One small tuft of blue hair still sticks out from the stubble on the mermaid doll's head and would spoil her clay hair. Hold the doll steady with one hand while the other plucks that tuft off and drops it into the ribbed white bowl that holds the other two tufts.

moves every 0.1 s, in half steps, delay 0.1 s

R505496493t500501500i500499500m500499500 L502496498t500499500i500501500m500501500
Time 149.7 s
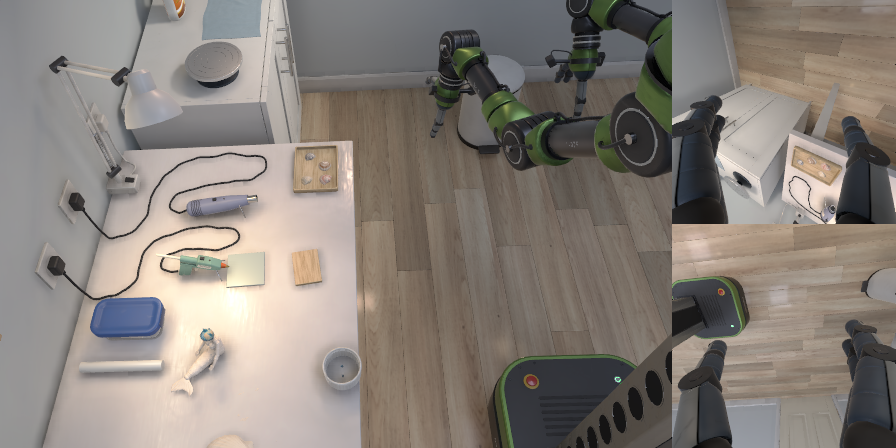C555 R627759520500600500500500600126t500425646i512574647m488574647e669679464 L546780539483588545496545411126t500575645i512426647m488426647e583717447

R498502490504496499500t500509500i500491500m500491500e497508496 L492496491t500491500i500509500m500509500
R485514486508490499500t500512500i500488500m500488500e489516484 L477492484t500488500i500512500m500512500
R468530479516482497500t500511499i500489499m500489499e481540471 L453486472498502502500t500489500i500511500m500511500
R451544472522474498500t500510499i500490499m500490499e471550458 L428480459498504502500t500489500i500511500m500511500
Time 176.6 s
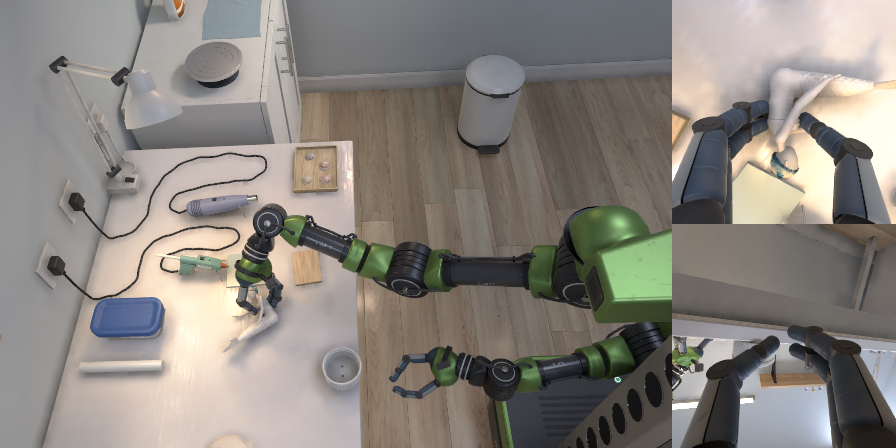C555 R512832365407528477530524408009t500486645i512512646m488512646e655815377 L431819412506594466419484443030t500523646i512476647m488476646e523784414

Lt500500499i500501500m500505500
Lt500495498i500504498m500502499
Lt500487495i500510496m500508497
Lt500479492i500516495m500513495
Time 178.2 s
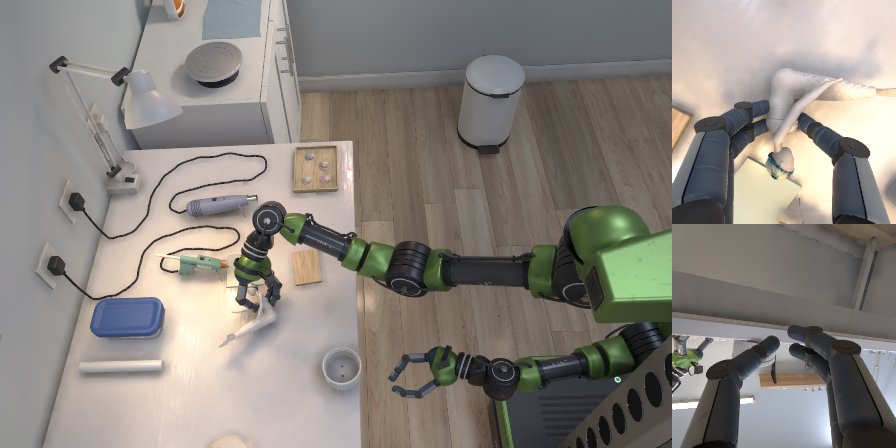C555 R512831365407528477530525408009t500486645i512512646m488512646e655815377 L430816412504594466420483442024t500520645i512478646m488479646e522784414

R489468506505498503500 L489460508510478537500
R489468504505498503500 L488474510511476539500
R489470504505500503500 L487482508513476540500
R490470502505500503500 L489490508513476540500
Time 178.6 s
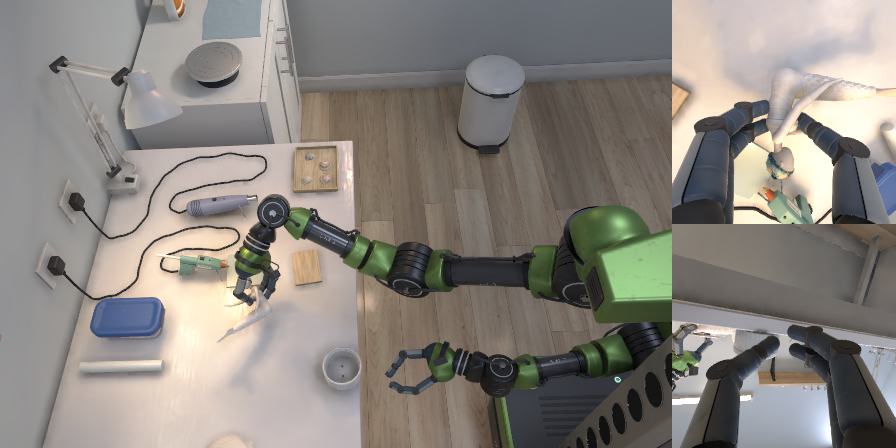C555 R510827366406527477530527408009t500486645i512512646m488512646e653814377 L429810414493595469429474435024t500520645i512478646m488479646e524786415

R490472502 L489492506513476542500
R490472502504500501500 L489494506515476542500
R490474502504500501500 L490496504515476542500
R492474503505500503500 L490494504515476542500
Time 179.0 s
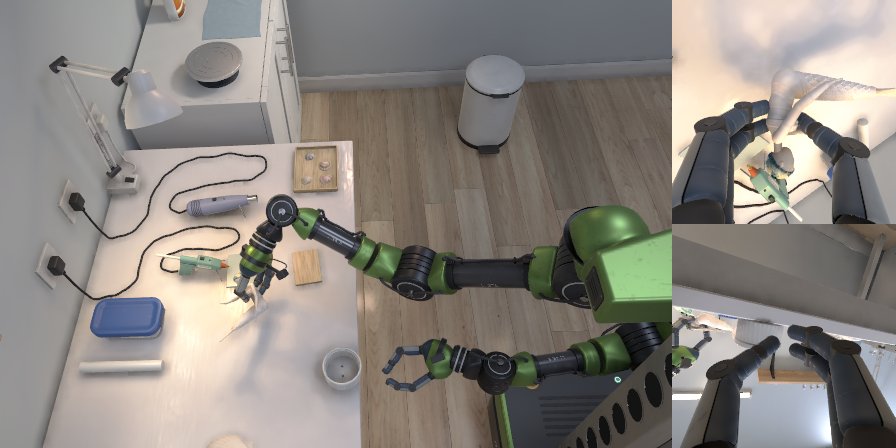C555 R508823367406526478530529409009t500486645i512512646m488512646e651812377 L426808415475593474446464424024t500520645i512478646m488479646e527790415

R492476503 L492494501515476540500
R492476501 L492492501515476542500
R492474501502500502500 L494494499515478542500
R492476501502500502500 L494492499515478542500
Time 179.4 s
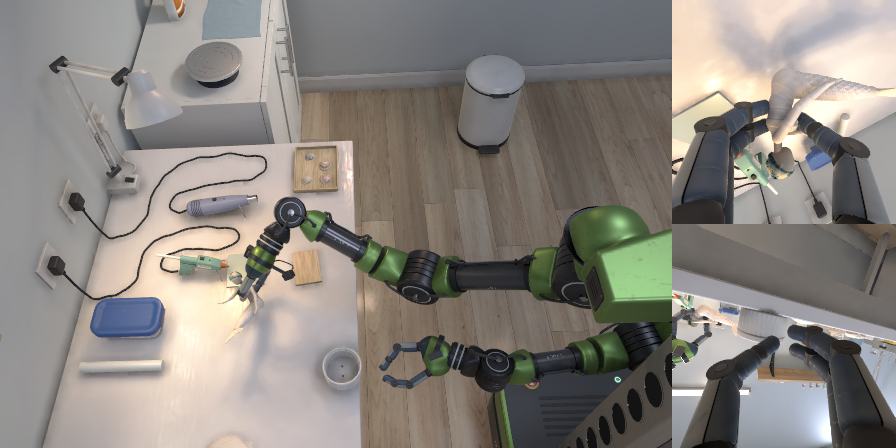C555 R507819367406526478529532410009t500486645i512512646m488512646e650811377 L424807416458588477465460415024t500520645i512478646m488479646e530795415

R494474501505500503500 L495492497517480542500
R494476501 L495488495517480542500
R494476501 L497490494517480542500t500479491m500518493
R494476501502502502500 L499486492518480544500
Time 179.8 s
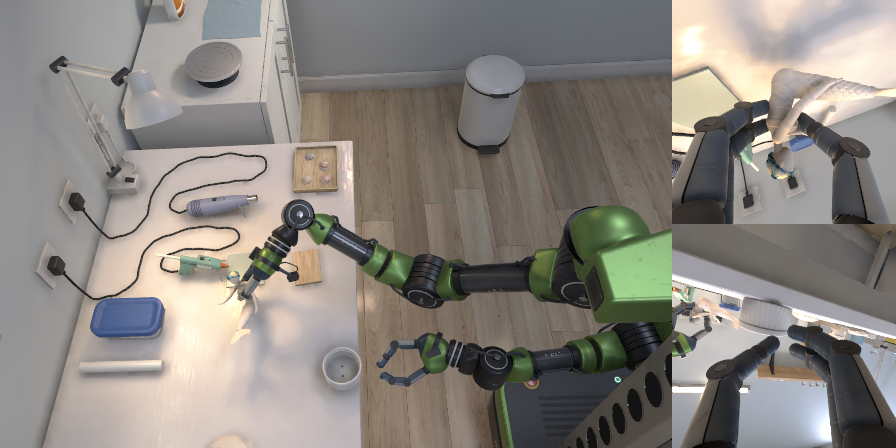C555 R505815368405525479529534410009t500486645i512512646m488512646e648810377 L422806416439576478487463408024t500520645i512478646m488479646e533800414

R494478501502502502500 L501486492518480544500
R494478501504500501500 L502484489518480544500
R494478501504500501500 L504482487518480544500
R494476501 L506482487518482544500
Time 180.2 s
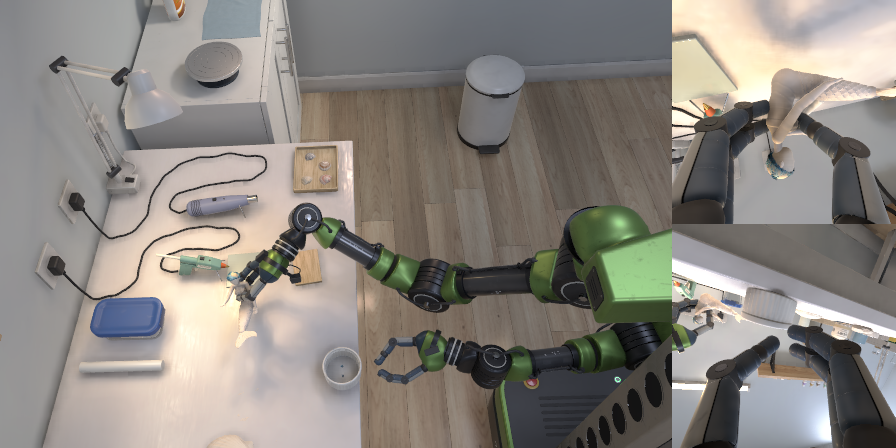C555 R504812368405524480528535410009t500486645i512512646m488512646e647808377 L421804415427564477503469405024t500520645i512478646m488479646e537804414

R494476501502500502500 L508480485518482544500
R494478501502500502500 L509480484518482544500
R494478503503500504500 L511478482518482544500
R496478503 L513480482518482544500
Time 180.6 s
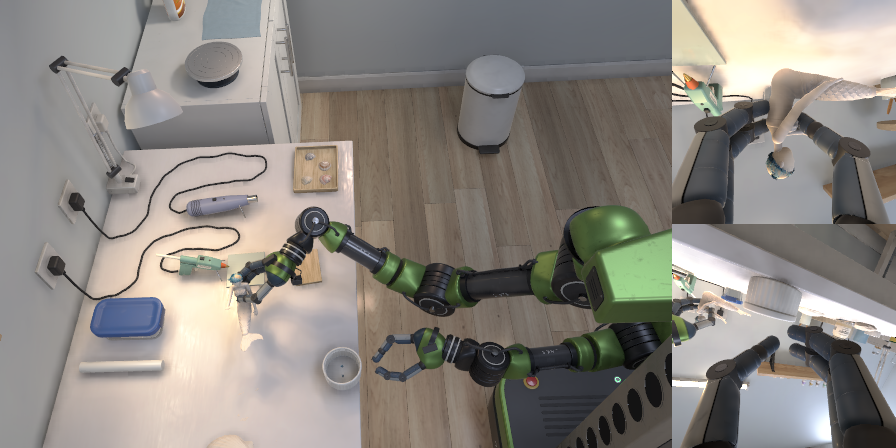C555 R502808368405524480528536411009t500486645i512512646m488512646e646807377 L421801412415545473521482404024t500520645i512478646m488479646e540808413

R496478503502500502500 L515476479518484544500
R496478501504502501500 L519476479518484544500
R494478501 L520476476518484544500
R494478501 L522476476518484544500
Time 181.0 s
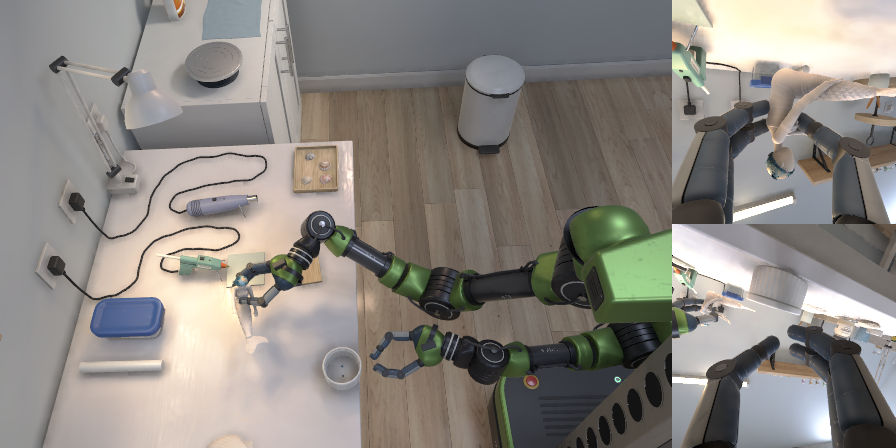C555 R501805369405523481527538412009t500486645i512512646m488512646e645806377 L423797409409527469532497405024t500520645i512478646m488479646e544811412

R496478501502500502500 L524478474518484546500
R496480501 L526476471518484546500
R496478501503500504500 L528478471518484546500
R496478501 L531478468518484544500
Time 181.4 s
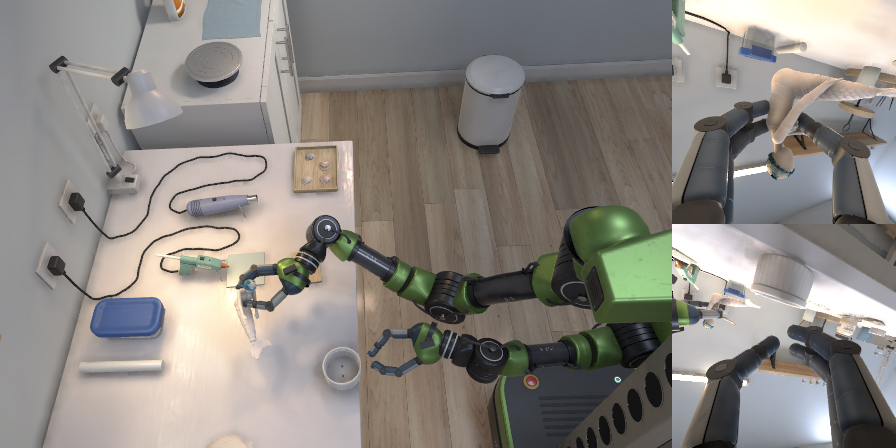C555 R500803369404523481527539412009t500486645i512512646m488512646e643805377 L426794406408510463538513408024t500520645i512478646m488479646e547814411

R496478501504500501500 L533478468518484544500
R496480501504500501500 L535480468518484544500
R496480501 L537480467516484546500
R496480503502500502500 L539482465516484546500
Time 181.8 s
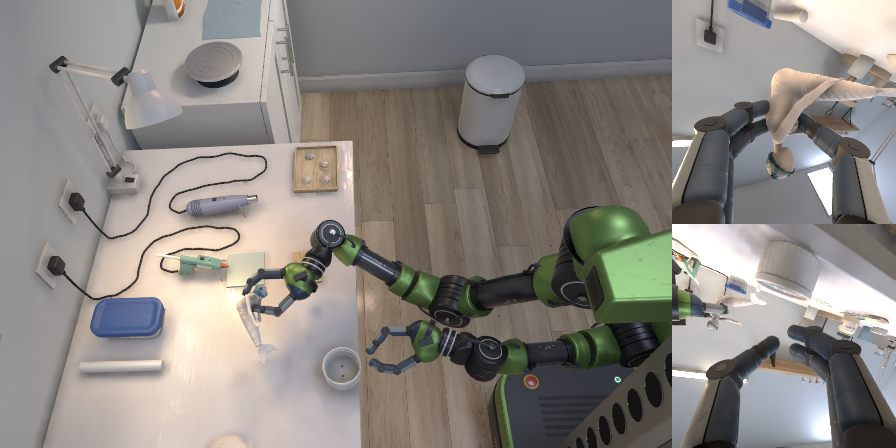C555 R499799369404522482526541413009t500486645i512512646m488512646e642803377 L431790401412489454540533414024t500520645i512478646m488479646e550816409

R496480503502500502500 L541482465516486546500
R496480501 L543484464518486546500
R498480500502500502500 L545486464518486546500
R498480500502500502500 L546488462518484544500
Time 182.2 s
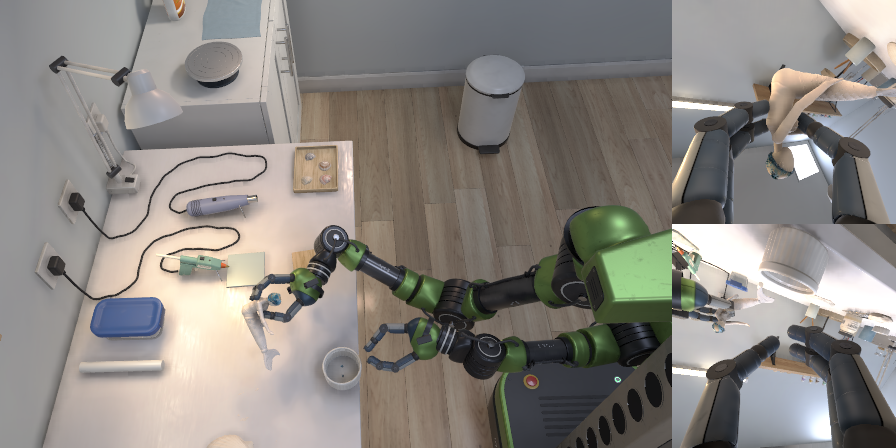C555 R498796370404522482526542413009t500486645i512512646m488512646e641802377 L438787395421472446536549421024t500520645i512478646m488479646e552818408

R498480500502500502500 L546490462518484544500
R496478501502500502500 L548492461516484544500
R496480501502500502500 L550494461516484546500
R496480501502500502500 L550498461516484546500
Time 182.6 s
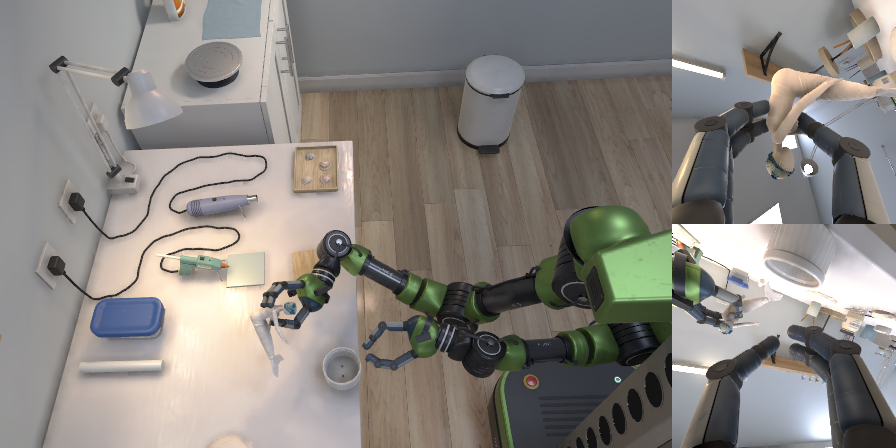C555 R497793370404521482526544414009t500486645i512512646m488512646e640801377 L445785390434460437529564429024t500520645i512478646m488479646e554820406

R498480500504500501500 L552500459518484546500
R498480500 L552502459518482544500
R498480500 L552504461518482544500
R498480498502500502500 L552506463516482544500
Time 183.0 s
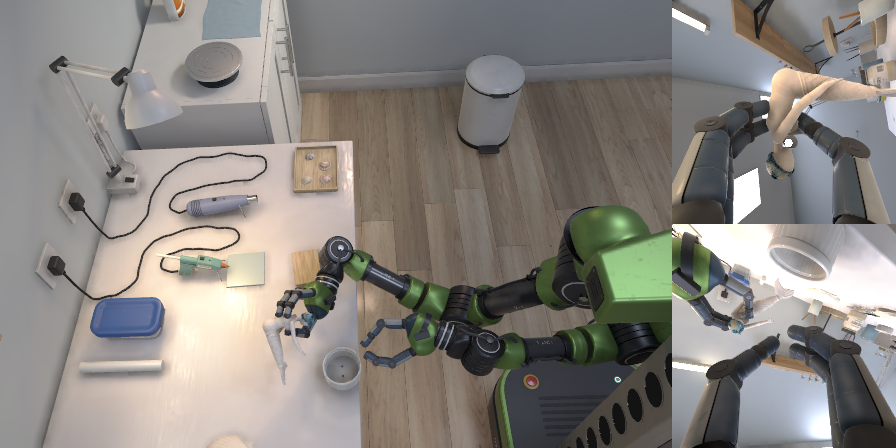C555 R496791370404521483525545415009t500486645i512512646m488512646e639800377 L454785383451451428517576437024t500520645i512478646m488479646e556821405

R496480499 L554510462516482544500
R498480498502500502500 L554512460516482544500
R498480498502500502500 L554516462516482544500
R498482498502500502500 L549514465515484538500
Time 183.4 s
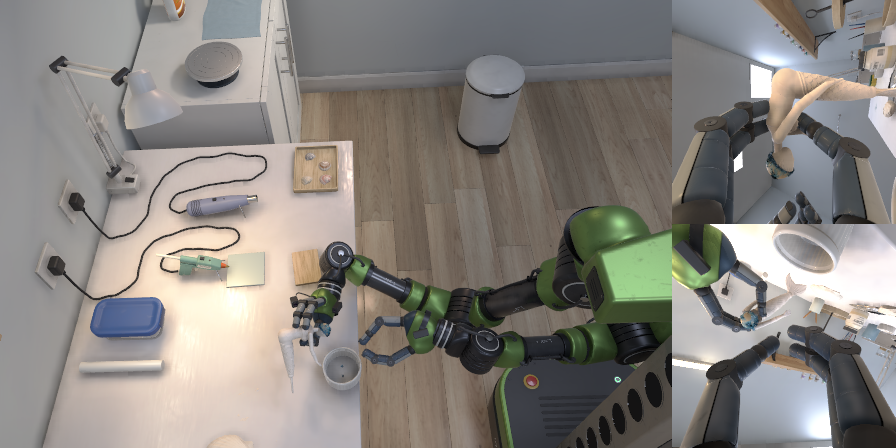C555 R495788370404520483525546415009t500486645i512512646m488512646e638798377 L462787378470448420504583445024t500520645i512478646m488479646e557822404

R498484500502500502500 L540512473512486533500
R500488500502500502500 L531510479510488525500
R502490500 L524508486507492519500
hold
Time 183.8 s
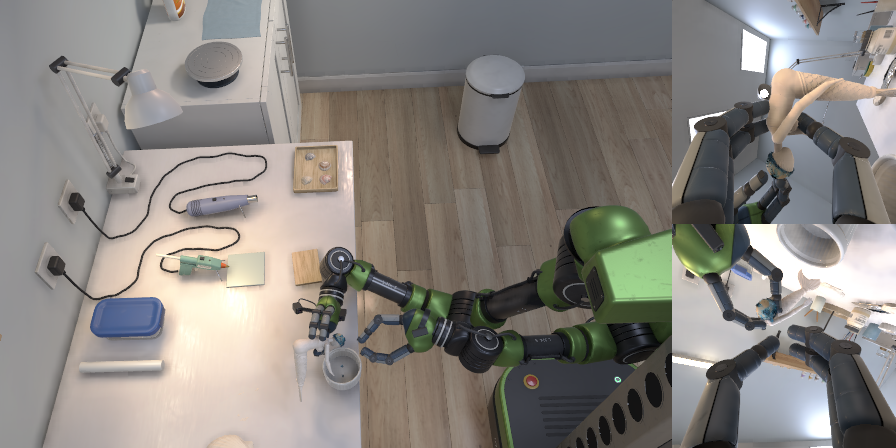C555 R495785370403520483525547416009t500486645i512512646m488512646e638798377 L469789373487449415492586450024t500520645i512478646m488479646e557823402

L509502494
Lt500480492i500519493m500519492
hold
hold
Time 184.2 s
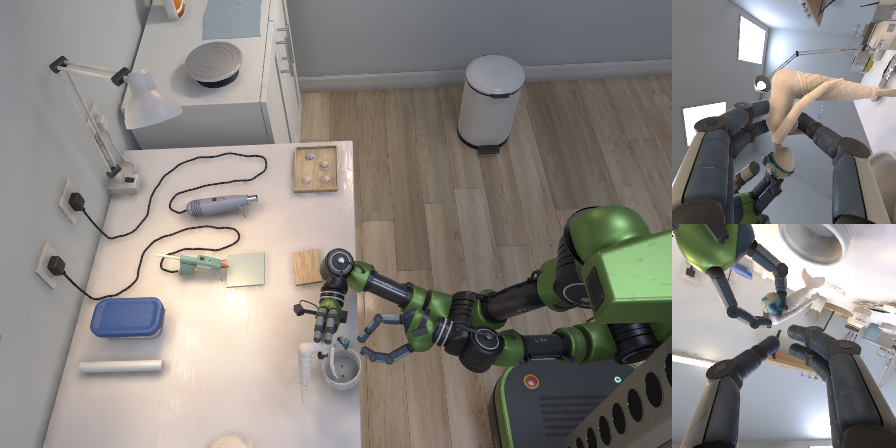C555 R495785370403520483525548416009t500486645i512512646m488512646e638797377 L471790372491450414488587451024t500520645i512478646m488479646e558823402

R496500499
R487502496500498500500
R477504496
R469506495498496500500
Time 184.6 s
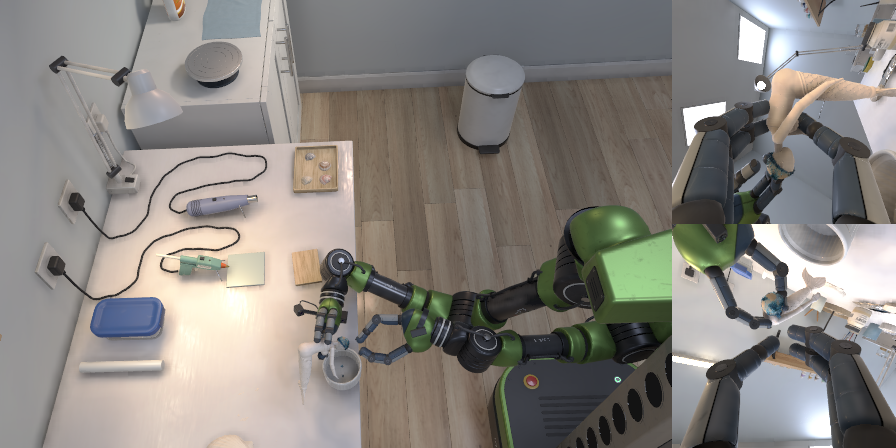C555 R493785370403520483525548416009t500486645i512512646m488512646e637797376 L471790372491450414488587451024t500520645i512478646m488479646e558823402

R465508496498496500500
R465508498498496500500
R471508499498496500500
R480508501
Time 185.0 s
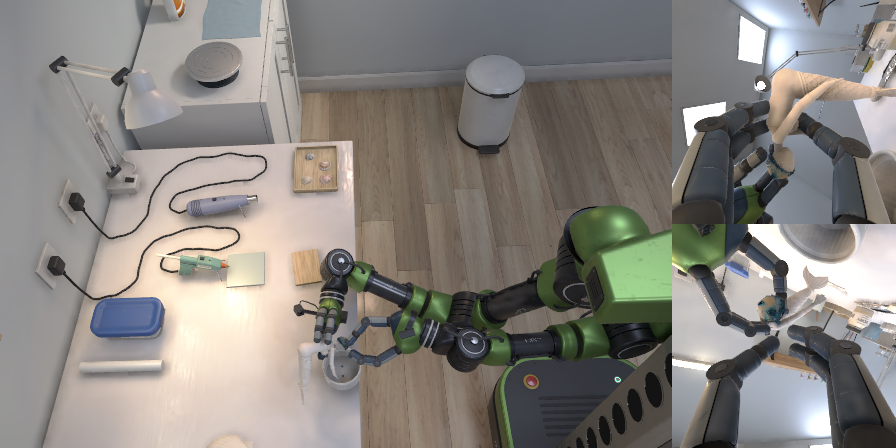C555 R488786369404519481526547416009t500486645i512512646m488512646e633790376 L471790372491450414488587451024t500520645i512478646m488479646e558823402

R489508504
R493504505
R499504504
R500500502
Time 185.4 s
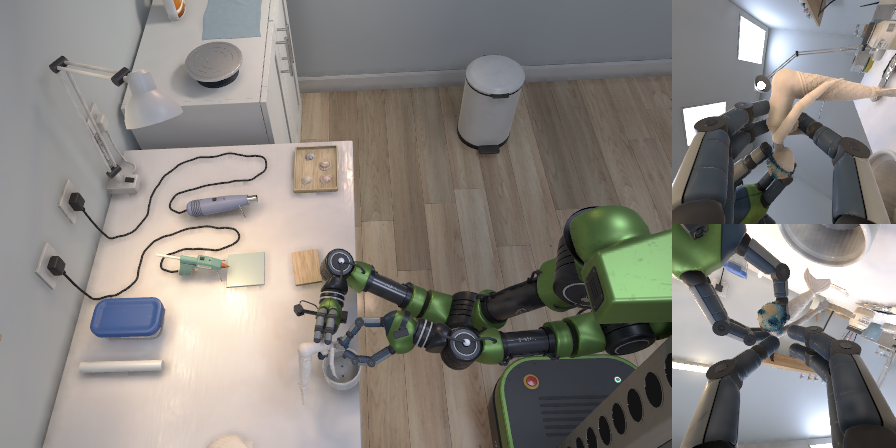C555 R485788370404519480527547416009t500486645i512512646m488512646e630785377 L471790372491450414488587451024t500520645i512478646m488479646e558823402

hold
hold
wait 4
R506498499
hold
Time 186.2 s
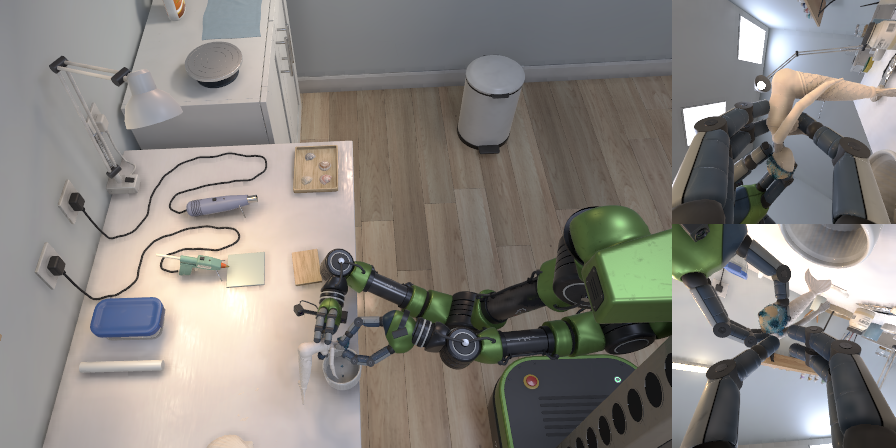C555 R485788370404519480527547416009t500486645i512512646m488512646e629784377 L471790372491450414488587451024t500520645i512478646m488479646e558823402

hold
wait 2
R502498502
R503500504
hold
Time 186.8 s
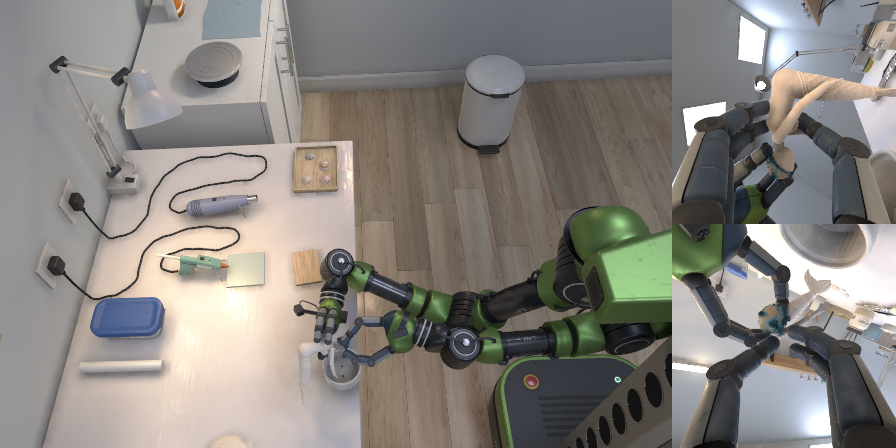C555 R485788370404519480527547416009t500486645i512512646m488512646e630785377 L471790372491450414488587451024t500520645i512478646m488479646e558823402

hold
R502500502
hold
hold
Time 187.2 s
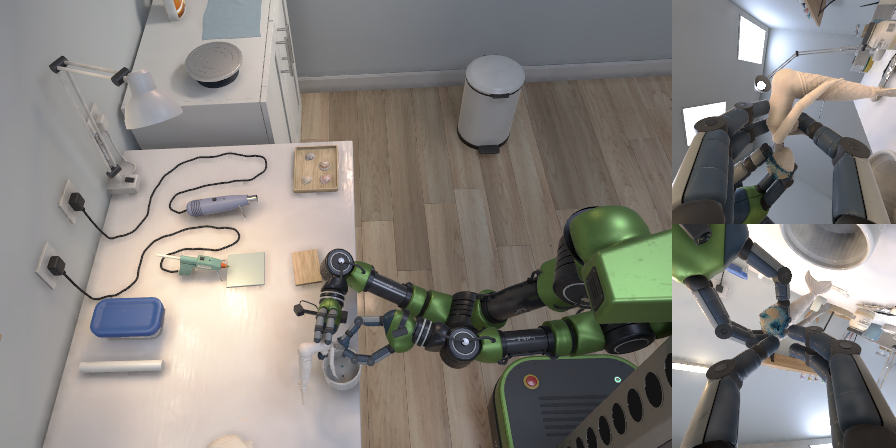C555 R485788371404519480527547416009t500486645i512512646m488512646e629785377 L471790372491450414488587451024t500520645i512478646m488479646e558823402

R504498499
hold
hold
Rt500501500i500499500m500499500
hold
hold
Rt500501500i500499500m500499500
hold
hold
Rt500501500i500499500m500499500
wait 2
Rt500501500i500499500m500499500
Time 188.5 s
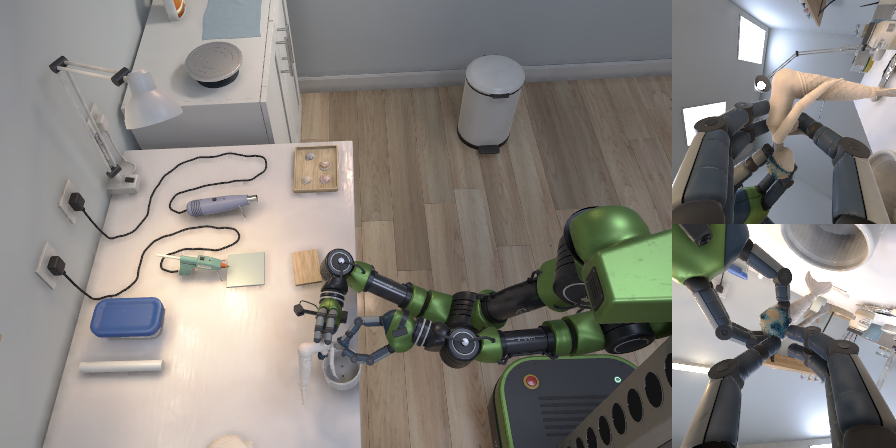C555 R485789371404519480527547416005t500488645i512511646m488511646e629785377 L471790372491450414488587451024t500520645i512478646m488479646e558823402

hold
hold
Rm500499500
hold
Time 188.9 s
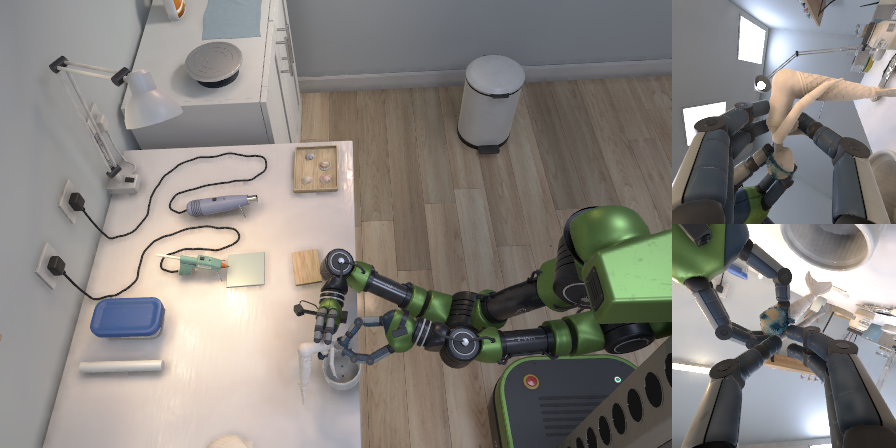C555 R485789371404519480527547416004t500489645i512510647m488510646e629785377 L471790372491450414488587451024t500520645i512478646m488479646e558823402

hold
Rm500499500
hold
hold
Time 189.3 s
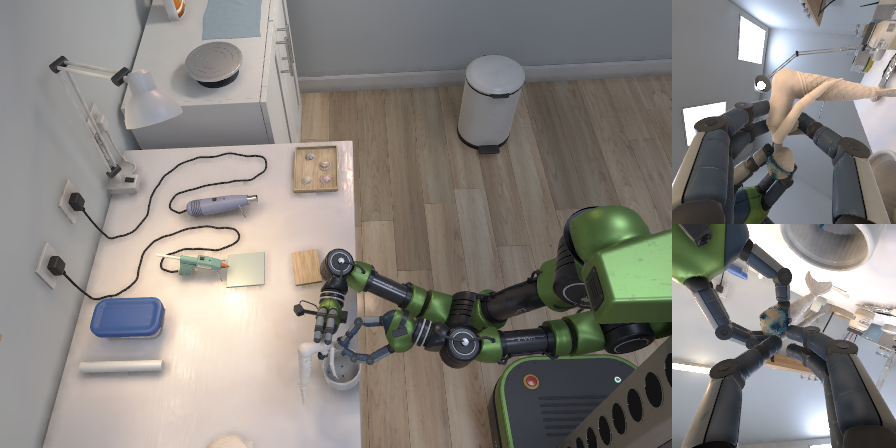C555 R485789371404519480527547416003t500489645i512510647m488509646e629785377 L471790372491450414488587451024t500520645i512478646m488479646e558823402

Rm500499500
hold
Rt500501500
hold
hold
Rt500501500
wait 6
Ri500498499m500499499
hold
Rm500499499
Ri500499500m500499500
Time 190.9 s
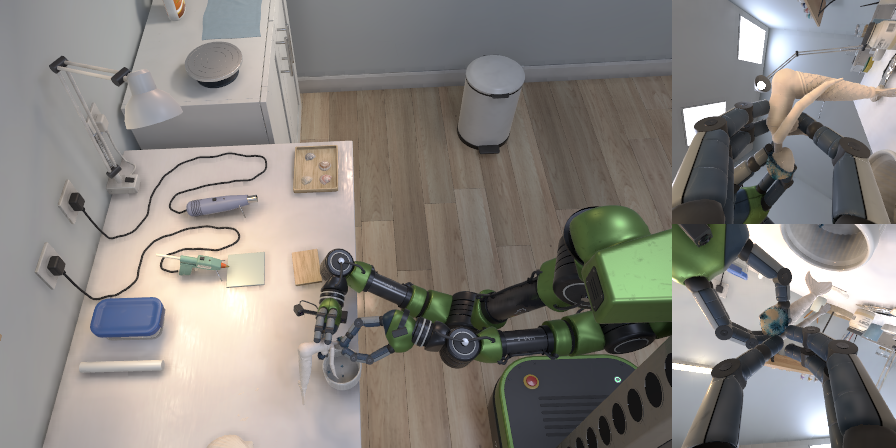C555 R485789371404519480527547416000t500491645i512509646m488507645e629785377 L471790372491450414488587451024t500520645i512478646m488479646e558823402

hold
hold
Ri500499500
hold
Ri500498499
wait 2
R506496497
R505494495
R507490491
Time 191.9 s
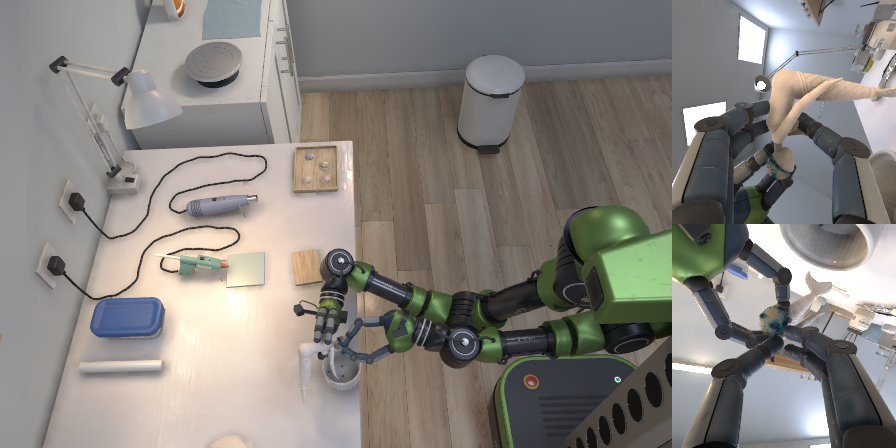C555 R485788371404519480527547416000t500491645i512508646m488506646e629785377 L471790372491450414488587451024t500520645i512478646m488479646e558823402

R508488488
R509486484
R509486484
Lt500481493i500520492m500519492
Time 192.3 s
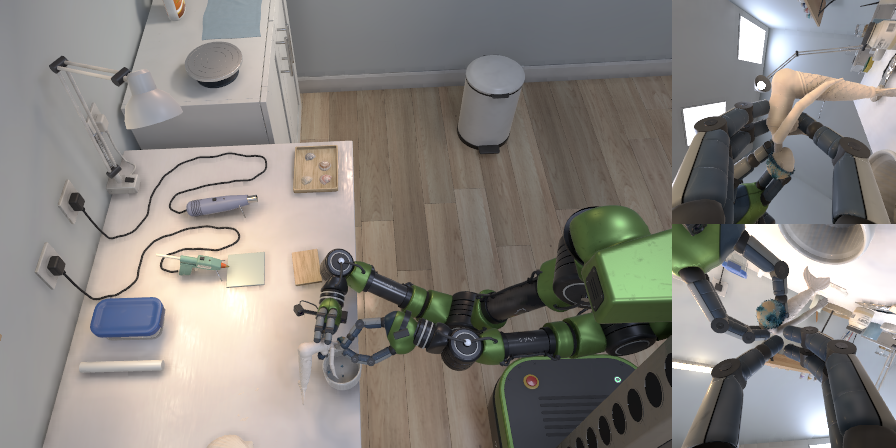C555 R485787369404519480527547416000t500491645i512508646m488506646e630786377 L471790372491450414488587451024t500520645i512478646m488479646e558823402

R505494493
hold
hold
Lt500479492i500518494m500518493
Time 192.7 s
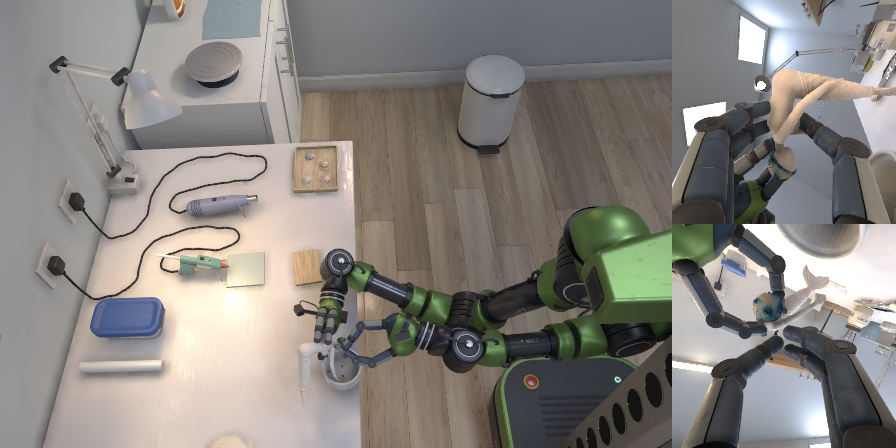C555 R486786368404519480527547416000t500491645i512508646m488506646e630786376 L471790372491450414488587451024t500521645i512479646m488480645e558823402

hold
R504496499 L502496500
R506494497507498503500 L504492499496498499500
R509492494515498508500 L508484501491496495500
R512490490524498512500 L513478502485496492500
R516488487531496515500 L515472504482494489500
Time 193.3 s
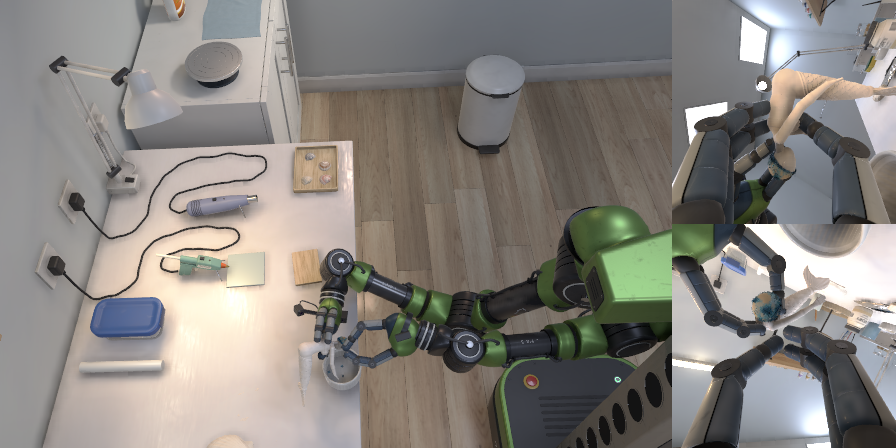C555 R486786368404519479527548417000t500491645i512508646m488506646e631787376 L471790372491449414489586450024t500521645i512479646m488480645e558823402

R516484485533496517500 L517468503478494488500
R513484484534496519500 L519466503478494488500
R511486484533496517500 L517470503478494490500
R509488484529496517500 L517472503480494489500
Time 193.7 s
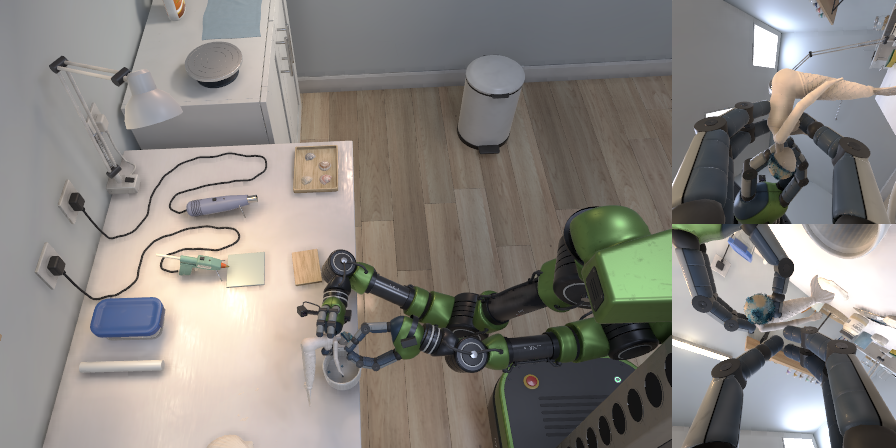C555 R488784366403514481523565427000t500491645i512508645m488506646e632789376 L474785373490441420497580441024t500521645i512479646m488480645e559824401

R506488487525496514500 L513476502482494491500
R504490489520496511500 L510480500487496494500
R505492493 L508488501491498497500
hold
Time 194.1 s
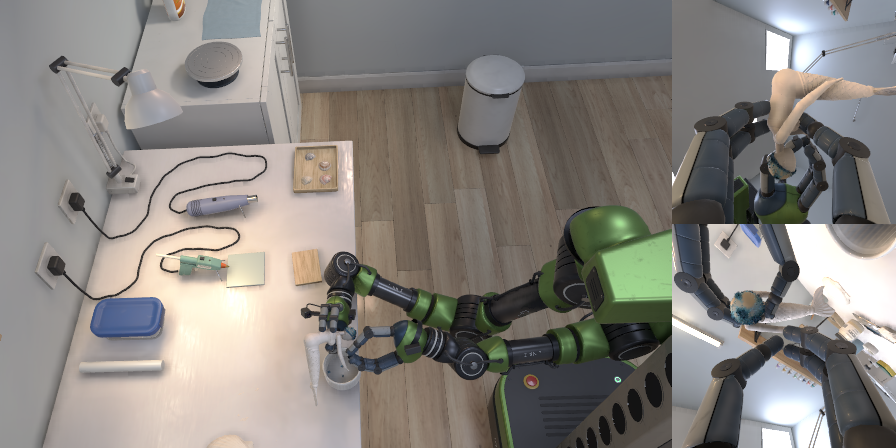C555 R489782363402508480519576438000t500491645i512508645m488506646e632790376 L475781373489434426503574433024t500521645i512479646m488480645e561825400

R504496497502500502500 L504496499
hold
hold
R504498499
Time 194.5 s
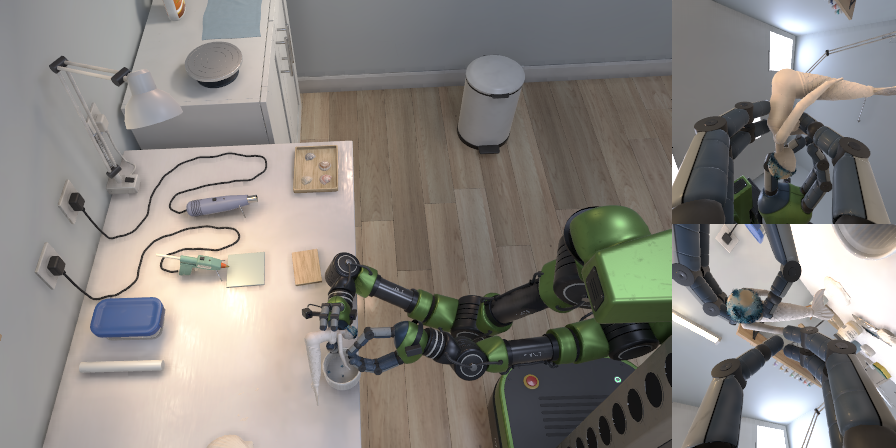C555 R489782363402508480518578440000t500491645i512508645m488506646e632790376 L476780374489432427503573432024t500521645i512479646m488480645e562825400

hold
hold
hold
R504496497 L506496501
R503494495 L511494502500500498500
